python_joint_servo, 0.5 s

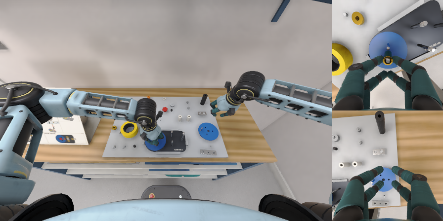R joints 97 69 -100 123 -105 77 -29, 464 -258 146, 30 -2 -95, -7 -100 0, 16, tips 19 -16 131, 19 16 131, -19 17 131, -19 -16 131. L joints 90 33 -104 122 -99 78 -30, 352 65 74, 2 0 -100, -50 -86 -1, 14, tips 19 16 130, 19 -15 130, -19 -7 128, -19 6 128. Torso joints 743. Base. Head 0 52. Camera 129 -1 576, 62 0 -78, 0 -100 0
right.servo_j([1.688, 1.200, -1.744, 2.150, -1.837, 1.336, -0.514])
right.gripper.move(0.016)
right.move_thumb(0.019, -0.016, 0.131)
right.move_index(0.019, 0.016, 0.131)
right.move_middle(-0.019, 0.017, 0.131)
right.move_ring(-0.019, -0.016, 0.131)
left.servo_j([1.567, 0.573, -1.822, 2.125, -1.734, 1.359, -0.528])
left.gripper.move(0.014)
left.move_thumb(0.019, 0.016, 0.130)
left.move_index(0.019, -0.015, 0.130)
left.move_middle(-0.019, -0.007, 0.128)
left.move_ring(-0.019, 0.006, 0.128)
torso.move(0.743)
base.move(0.000, 0.000, 0.000)
head.move(0.001, 0.899)

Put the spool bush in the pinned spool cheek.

right.gripper.move(0.017)
right.move_index(0.019, 0.017, 0.132)
right.move_ring(-0.019, -0.017, 0.131)
left.servo_j([1.543, 0.565, -1.844, 2.110, -1.768, 1.339, -0.525])
left.gripper.move(0.000)
left.move_thumb(0.019, 0.008, 0.128)
left.move_index(0.019, -0.003, 0.126)
left.move_middle(-0.019, -0.003, 0.126)
left.move_ring(-0.019, 0.002, 0.126)
